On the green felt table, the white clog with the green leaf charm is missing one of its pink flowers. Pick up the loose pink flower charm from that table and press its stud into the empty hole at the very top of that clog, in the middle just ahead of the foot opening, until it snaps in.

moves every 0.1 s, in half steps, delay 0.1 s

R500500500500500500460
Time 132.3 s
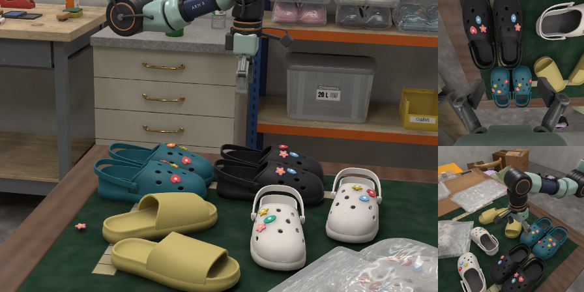C519 R517611661500600500486500401096e449574689

R486500492498498499460
R464500478499496497460
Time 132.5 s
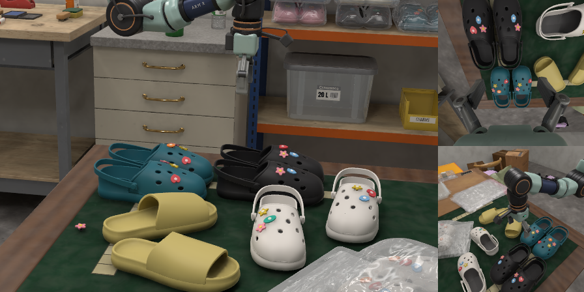C519 R517611661500600500486500401092e448574689

R437502462498494495460
R421502449496490495460
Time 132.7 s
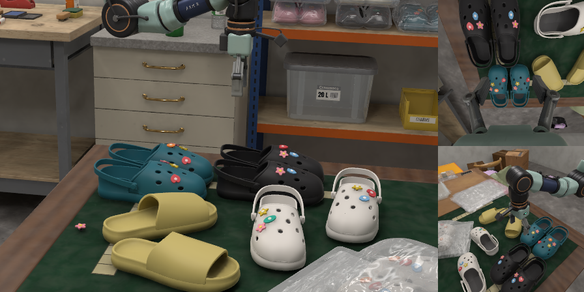C519 R513611659501600500487500401074e447575689

R408502443495490497467
R407500441497490498500
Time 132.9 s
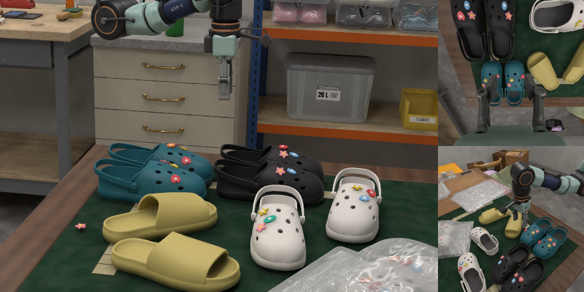C519 R504611653504600498491498400045e440577690

R405500440496490500500
R404500439495488502500
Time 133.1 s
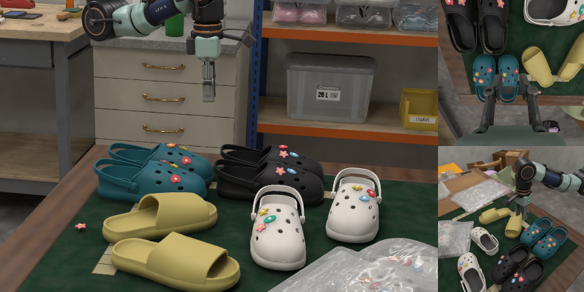C519 R492611645505600497495497400034e432578691

R403502440495488502500
R404502439496490503500
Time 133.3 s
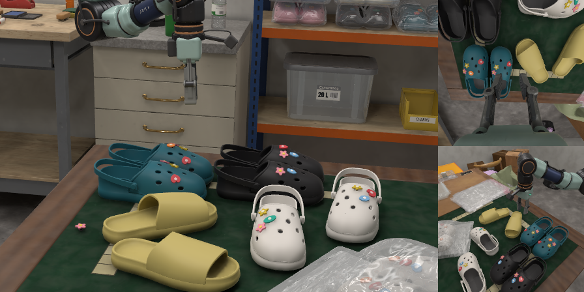C519 R482611639505600496500496400034e428579692

R402502438495490504500
R405500440497490505500
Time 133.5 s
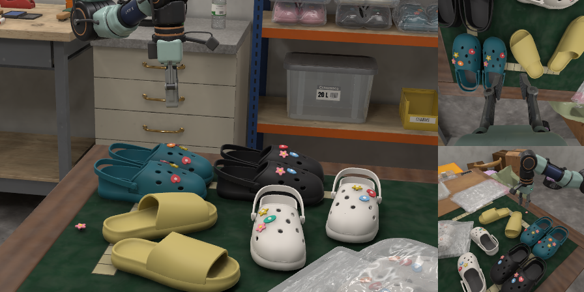C519 R472611633505600495503495400034e426579693

R404500441497488505500
R404500439497488505500
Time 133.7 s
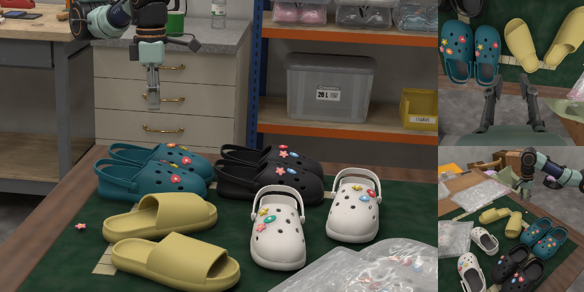C519 R465611629505600495506495400034e425579693

R402500438497490505500
R404500439499490506500
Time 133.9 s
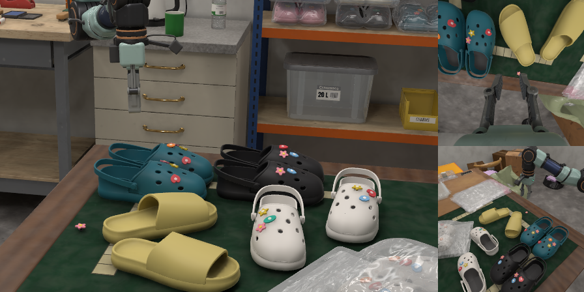C519 R455611622504600495511494401034e424579692

R407500441499490506500
R414500445500494504500
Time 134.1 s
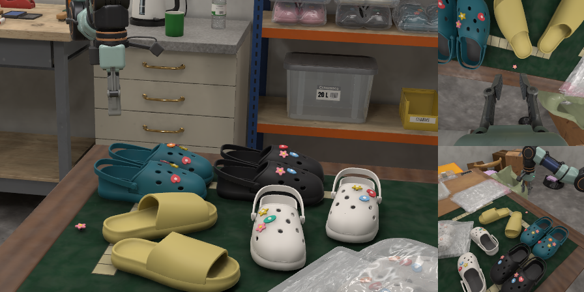C519 R445611616503600495514495401034e424579689

R429500455500498504500
R449500469
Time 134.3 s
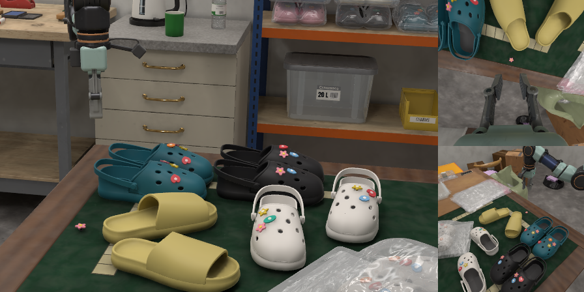C519 R437611611502600495516495401034e423578686

R470500481500498504500
R485500489501500503500
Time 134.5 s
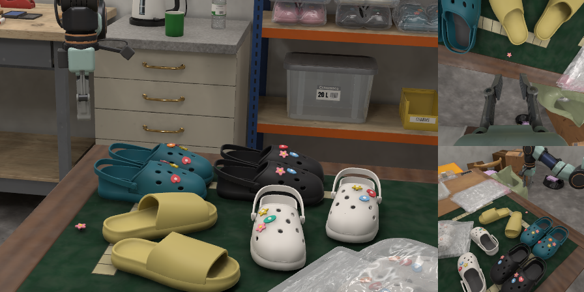C519 R432611608501600495516495401034e423578683

R496500495
R498500499
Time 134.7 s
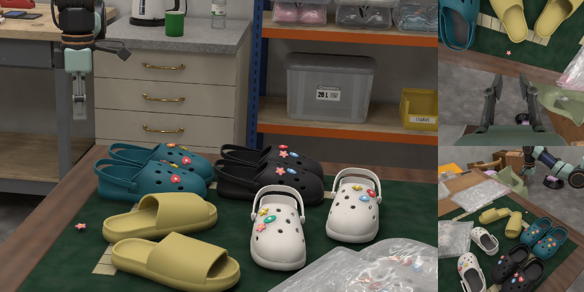C519 R431611607501600496516496401034e422578682

hold
hold
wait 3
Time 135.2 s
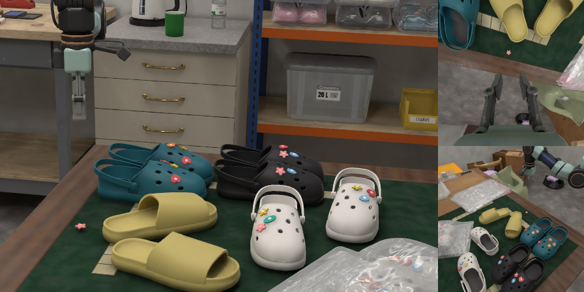C519 R431611607500600496516496401034e422578682

R500502500
R500510500e500510500
R500520500e500522500
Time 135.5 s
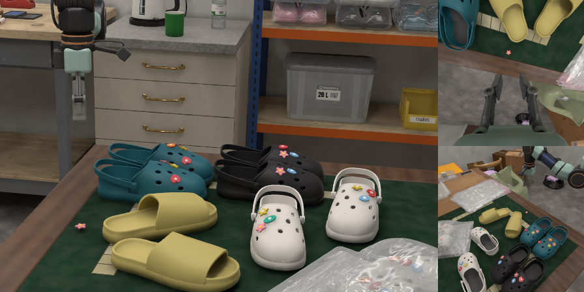C519 R431611607500600496516495401034e422578682

R500532500e500534500
R500540500e500540500
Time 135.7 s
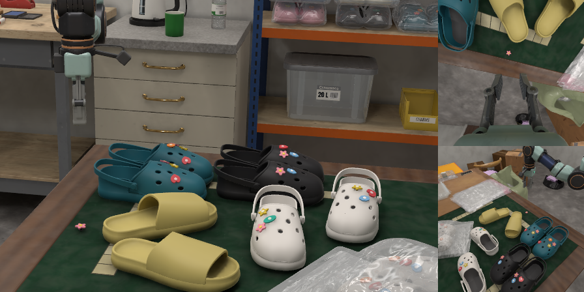C519 R431614607500600496516496401034e422580682

R500552500e499544502
R500552500e501544503
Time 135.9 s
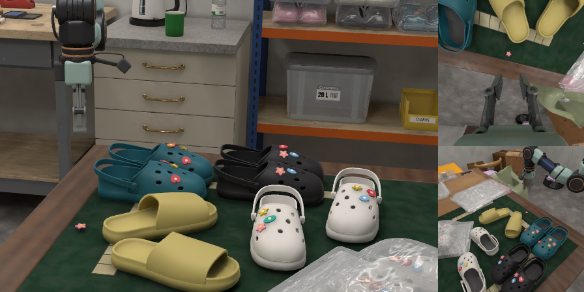C519 R431620607500600496516496401034e422586682

R500550500e499544502
R500546500e499544502
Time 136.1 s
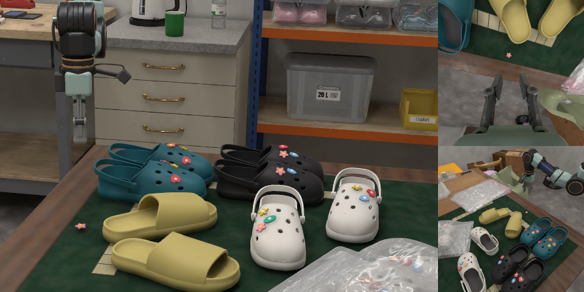C519 R431624607500600496516496401034e422588682

R500542500e500544500
R500542500e500544500
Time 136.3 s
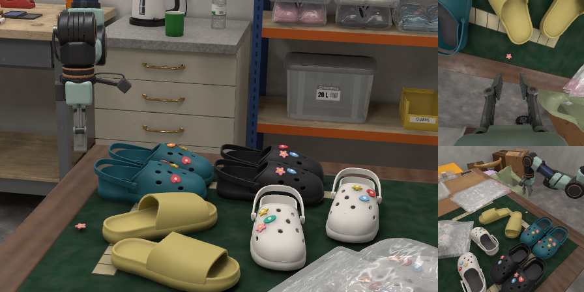C519 R431630607500600496516496401034e422595682

R500544500e500544500
R500540500e500542500
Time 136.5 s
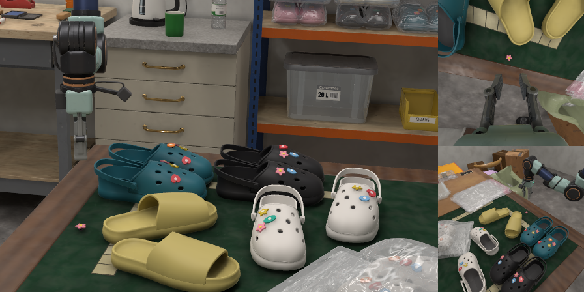C519 R431633607500600496516496401034e422597682

R500542500e500542500
R500542500e500542500
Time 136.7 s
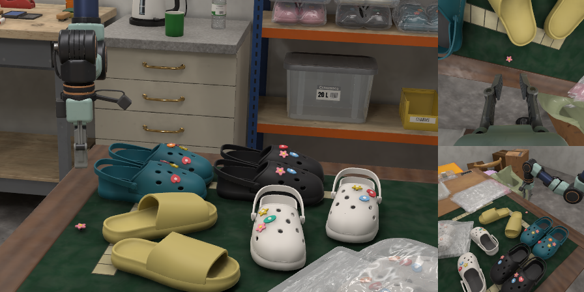C519 R431638607500600496516496401034e422602682

R500544500e500542500
R500540500e500542500
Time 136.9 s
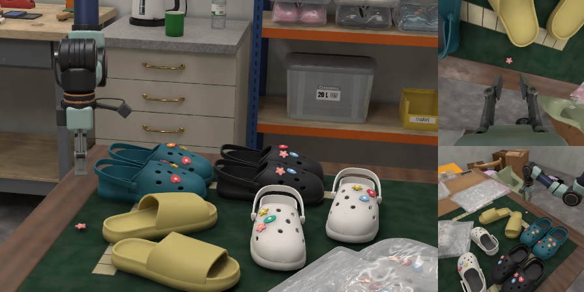C519 R431642607500600496516496401034e422606682

R500540500e500542500
R500542500e500544500
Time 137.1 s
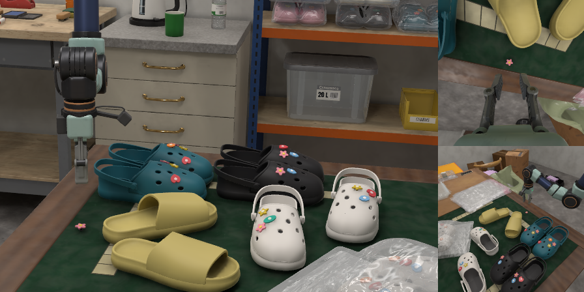C519 R431647607500600496516495401034e422612682

R500544500e500544500
R500542500e500544500
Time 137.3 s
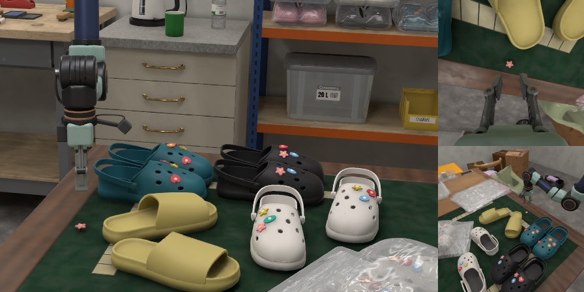C519 R431651607500600496516496401034e422615682

R500542500e500542500
R500544500e500544500
